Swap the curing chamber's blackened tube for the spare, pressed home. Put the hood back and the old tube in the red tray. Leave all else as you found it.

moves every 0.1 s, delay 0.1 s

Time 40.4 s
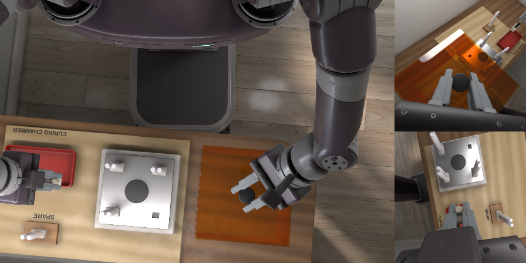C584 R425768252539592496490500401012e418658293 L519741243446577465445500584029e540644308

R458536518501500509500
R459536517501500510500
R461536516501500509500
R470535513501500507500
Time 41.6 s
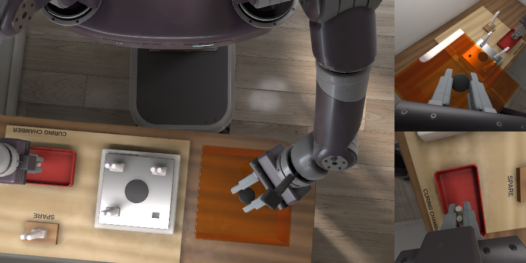C584 R407805262520598498490500400014e406683281 L519741243446577465445500584029e540644308

R516524499500500499508
R511521499
R506515500499500499508
R503507502
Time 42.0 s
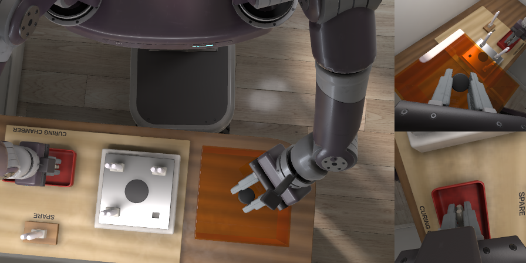C584 R414815261520598499490501400015e409691277 L519741243446577465445500584029e540644308

R501501501
hold
hold
R500499501500500500514 L500498501
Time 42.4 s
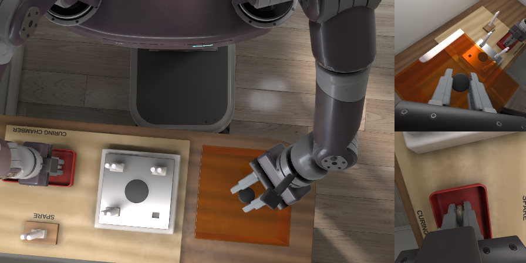C584 R415817261521598498490500400015e409693277 L519741243446577465445500584029e540644308

hold
R501498502
R501492502
R500484501500500500504
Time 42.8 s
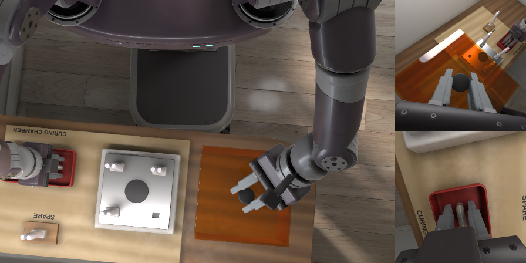C584 R415817261521598498490500400029e409693277 L519741243446577465445500584029e540644308

R499470498500500498500
R498458494499500495509
R496451487499500489500
R493451480499500484508
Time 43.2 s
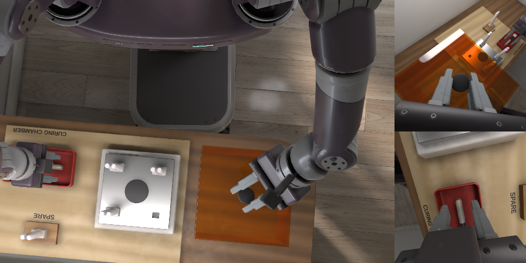C584 R414806259524597497490500400042e409683280 L519741243446577465445500584029e540644308

R488456470499500482500
R483466462499500483506
R479480455499500486500
R477491451499500489504
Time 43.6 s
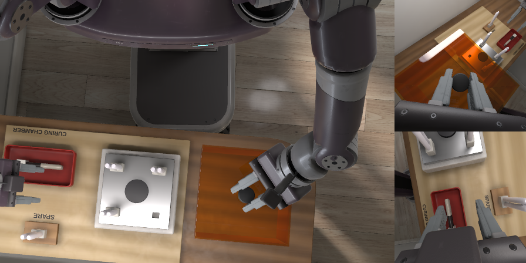C584 R410788248545589496490500401056e403679282 L519741243446577465445500584029e540644308

R478497453499500492500
R480499458499500493500
R485500469498500495500
R491500481
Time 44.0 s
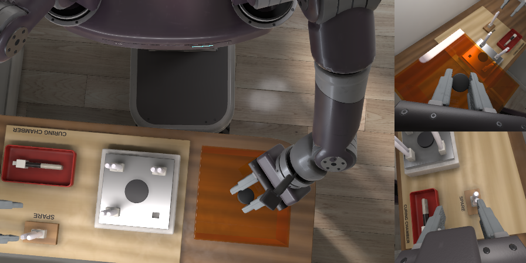C584 R400786228556583496491501400060e397695276 L519741243446577465445500584029e540644308

R496499491499501499500
hold
hold
hold
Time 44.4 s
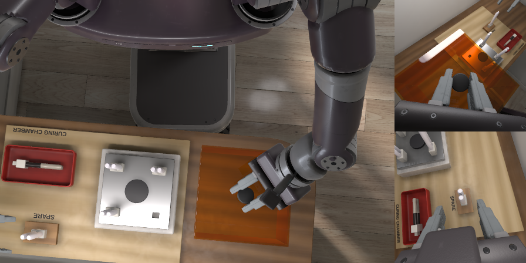C584 R397786222558581495490501400060e395703275 L519741243446577465445500584029e540644308

hold
R503503501499500500497
R507507500499500500485
R514515499
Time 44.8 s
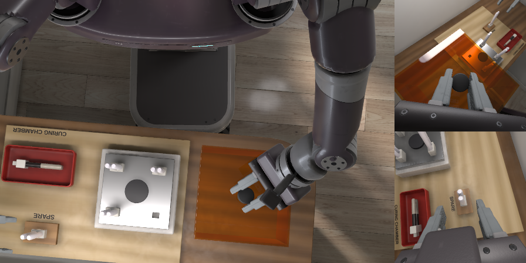C584 R398787222558581494490500400057e396703275 L519741243446577465445500584029e540644308

R519520498500500500492
R519521498
R516518498500500500496
R512514500
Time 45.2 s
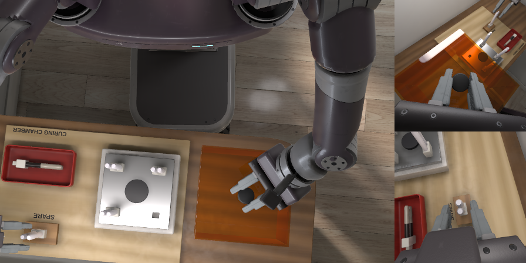C584 R405796221559581494490500400033e398707273 L519741243446577465445500584029e540644308

R508510501
hold
R502500501
hold
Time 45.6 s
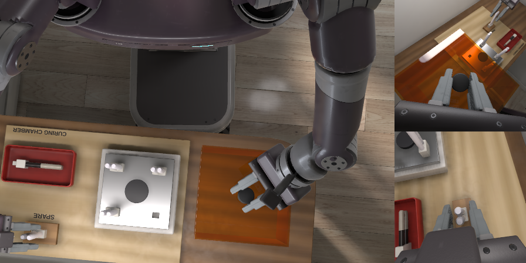C584 R408799221559581494490500400033e400710272 L519741243446577465445500584029e540644308

R501499501500500500488
hold
hold
hold
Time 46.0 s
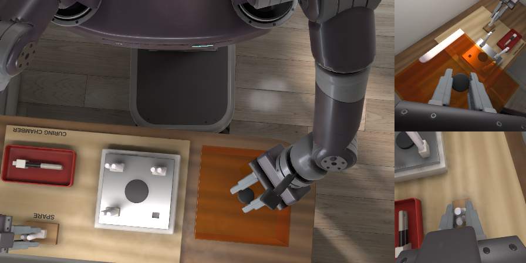C584 R408799220559581494490500400021e400710272 L519741243446577465445500584029e540644308

R500498502499500500480
hold
R500498501500500500500
R501499501
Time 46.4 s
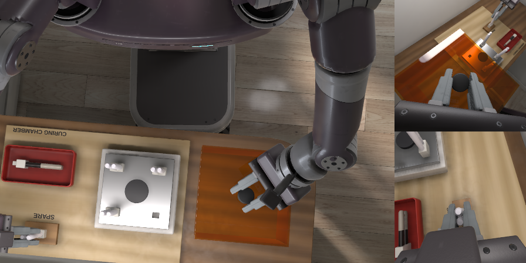C584 R408799221559581494490500400014e400710272 L519741243446577465445500584029e540644308

hold
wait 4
R501498502
hold
hold
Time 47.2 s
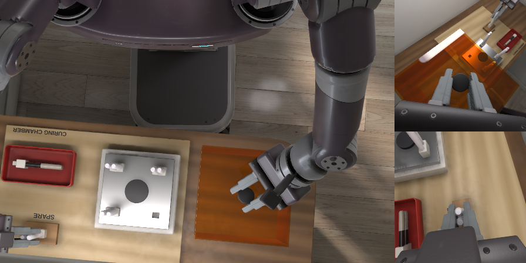C584 R408799221559581494490500400014e400710272 L519741243446577465445500584029e540644308

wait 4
R501498501500500500510
R501498501500500500507
hold
hold
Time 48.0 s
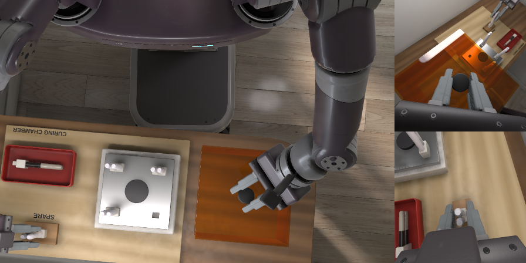C584 R408799221559581494490500400021e400710272 L519741243446577465445500584029e540644308

R500499502
R498498502
R498497502500500500479
hold
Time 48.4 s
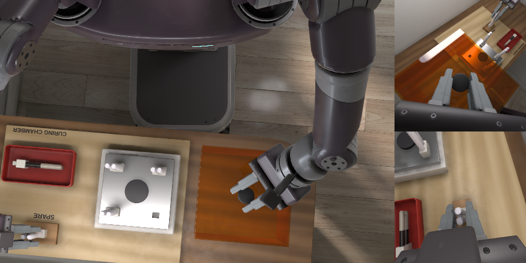C584 R408799221559581494490500400021e400710272 L519741243446577465445500584029e540644308

hold
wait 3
R501494501
R501488501
R501480501
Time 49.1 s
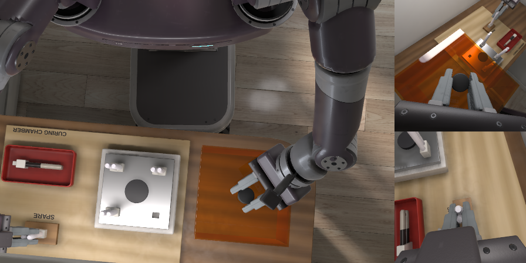C584 R407798221559581494490500400012e400709272 L519741243446577465445500584029e540644308

R501474502
R504463503
R510455506
R523455510
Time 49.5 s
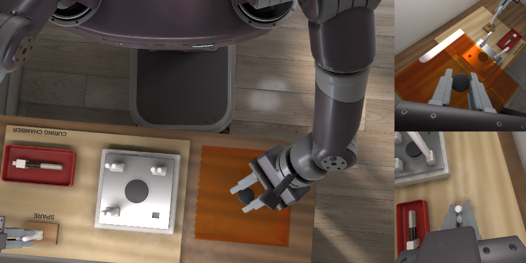C584 R408788221559581494490500401012e401700273 L519741243446577465445500584029e540644308

R535460515
R541463517
R543464518
R543467518
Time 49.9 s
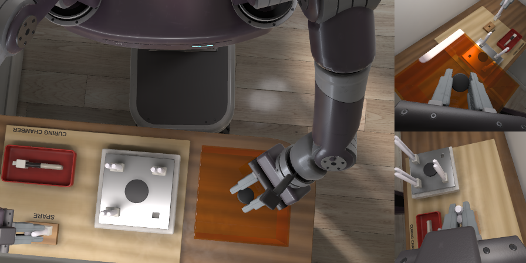C584 R420771226558581493490499401012e408679278 L519741243446577465445500584029e540644308

R544469516
R548474513
R551479510
R554486506
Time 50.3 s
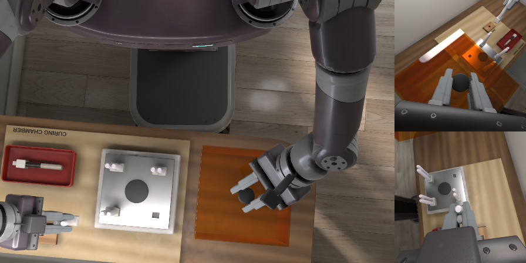C584 R435760231558581494490500401012e420665284 L519741243446577465445500584029e540644308

R556492503
R556498501
R555503500
R548515499499500499500
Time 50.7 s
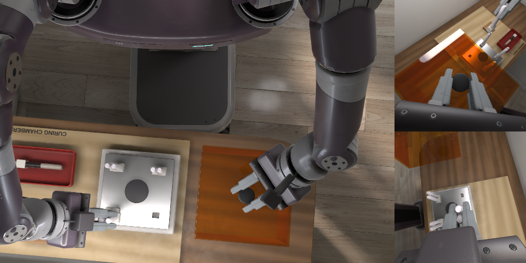C584 R461755232558581495490500400012e432661286 L519741243446577465445500584029e540644308

R539530499
R523544500
R509550501
R501549501
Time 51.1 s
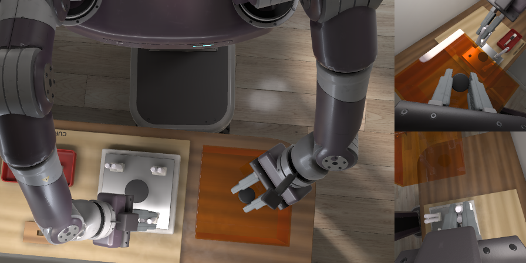C584 R476764232558581494490500400012e441667280 L519741243446577465445500584029e540644308

R499542502
R499530502
R500519502
R500509501
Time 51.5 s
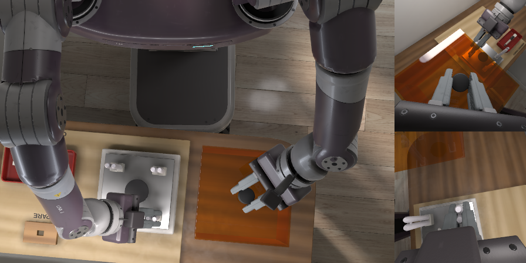C584 R477784232559581494490500400012e441679274 L519741243446577465445500584029e540644308

hold
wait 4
R499499501
hold
hold
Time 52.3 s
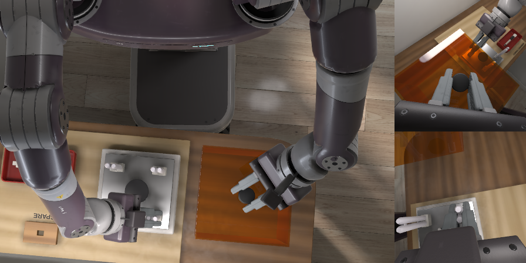C584 R477786231558581494490500400012e441681273 L519741243446577465445500584029e540644308

R499499501
hold
R499500502
R499502502
R499506502
R499508502
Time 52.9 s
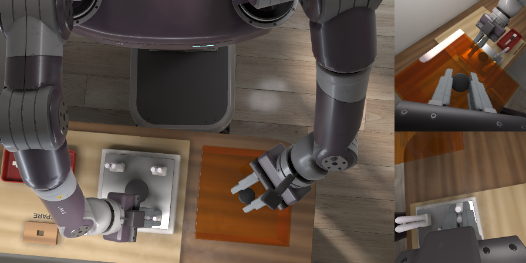C584 R477787232558581494490500400012e441682272 L519741243446577465445500584029e540644308

R499510502
R500510502
R500510501
R500511501
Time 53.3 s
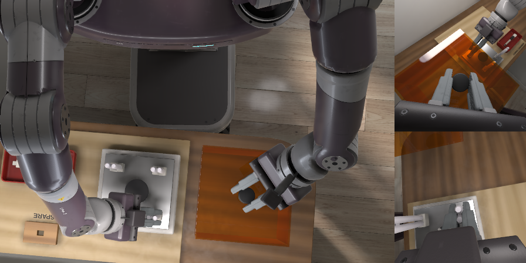C584 R477791232559581494490500400012e441685271 L519741243446577465445500584029e540644308

R500513501
R499510502
R499506502
R499502502
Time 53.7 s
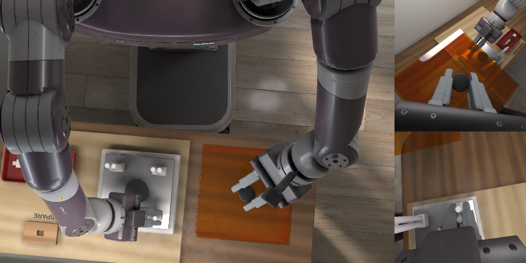C584 R477791232559581494490500400012e441686271 L520741244446576465445500584029e540644308

R500499502
R500498502
hold
hold
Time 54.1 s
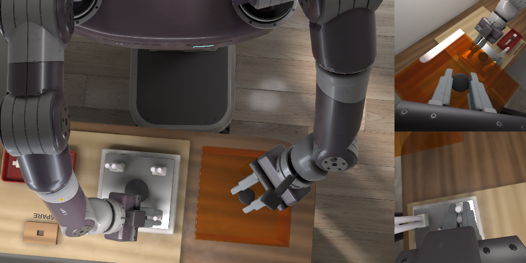C584 R477791232559581494490500400012e441685271 L519741243446577465445500584029e540644308

R499498502
R499498502500500500531
hold
hold
hold
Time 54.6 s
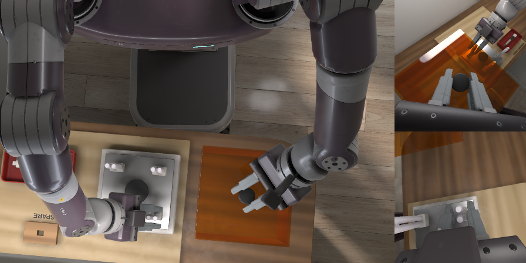C584 R477791232559581494490500400040e441685271 L519741243446577465445500584029e540644308

R499498501500500500504 L499498501
R498493501 L495498501
R496485501500500500513 L488498502
R490472503 L477497503
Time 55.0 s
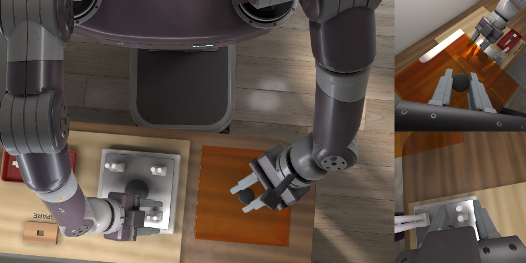C584 R476790232559581494490500401047e441684272 L519741243446577465445500584029e540644308

R483462506500500500511 L466496503
R471460510 L456495504
R461466515500499500505 L449496505
R453477519 L445496504499501501500
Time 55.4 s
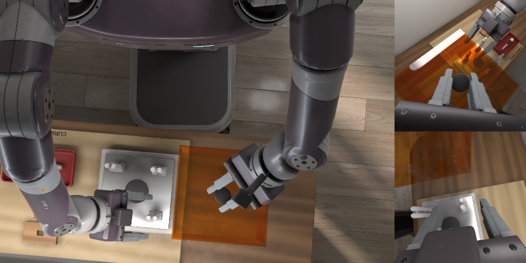C584 R470776233559581494490500401071e436673277 L506740243447577465445500584029e534643310

R449487522500499500506 L445495504
R447492523 L446495504500501501500
R447493524501500501506 L446496504
R447493524 L447499504
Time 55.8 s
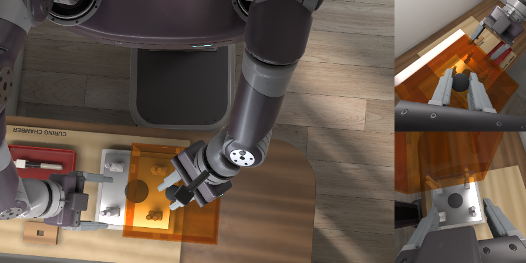C584 R449769241559580493490499400082e424666284 L484740244446577465445500584029e526643311

R448492524501499501505 L451503504
R450493523 L464517503
R456494521 L479530502
R468496516 L492540501e485524477
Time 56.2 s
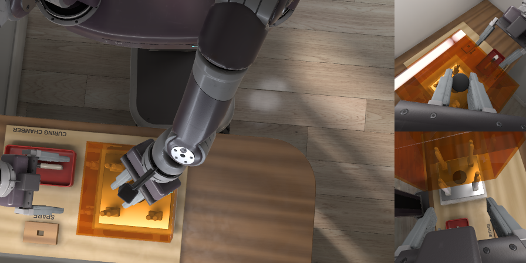C584 R428766251559581494491499400093e412663290 L464743245446577465446501584029e516647308

R481497510 L500542501
R492499505 L503541501
R498499503 L503538501
R500499502500500500500 L502529502
